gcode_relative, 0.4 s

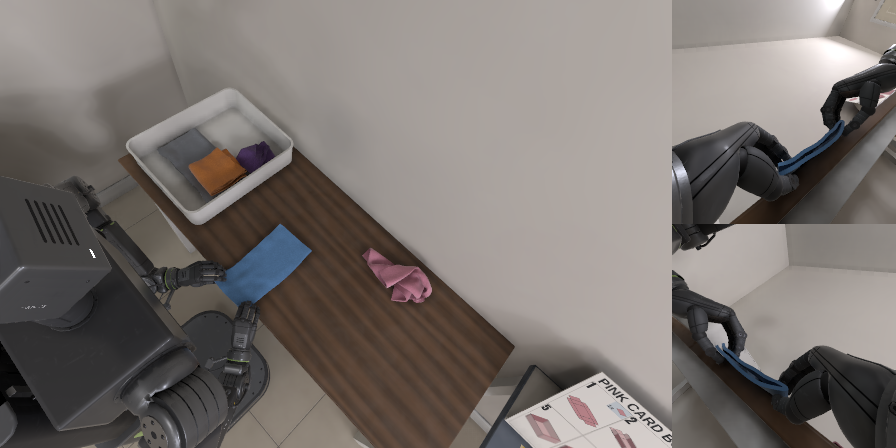R 259 -45 805, 69 55 -47, 37 29 88, 6, tips 13 33 102, 17 51 105, 3 53 105, -11 50 102, -23 51 92. L 259 71 805, 70 -54 -47, -37 29 -88, 12, tips 13 -28 104, 17 -53 105, 4 -53 105, -11 -51 102, -23 -53 92. Base. Camera 188 -304 1828, 40 24 -89, 70 -70 13

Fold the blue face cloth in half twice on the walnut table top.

T1 G91 G1 X2.0 Y2.0 Z3.0 A0.0 B0.0 C0.0 S0.0
T1 M100 (thumb) 0.8 2.2 -0.6
T1 M100 (index) 0.5 -2.6 -0.3
T1 M100 (middle) 0.0 -2.1 -0.6
T1 M100 (ring) -0.1 -1.2 0.3
T2 G91 G1 X1.2 Y-1.6 Z3.0 A0.0 B0.0 C0.0 S0.0
T2 M100 (thumb) 1.3 -12.1 -3.9
T2 M100 (index) 0.0 8.2 -1.8
T2 M100 (middle) 0.0 3.8 -0.8
T2 M100 (ring) 0.0 2.9 0.1
T2 M100 (little) -0.1 2.1 0.0
